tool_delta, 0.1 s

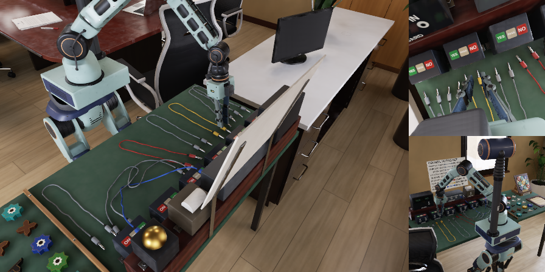R 101 738 911, 13 98 -12, -68 0 -73, 22. Base. Camera 833, 2 67 74, 100 -3 0

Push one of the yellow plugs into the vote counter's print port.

R479469505500500500500 B500500500
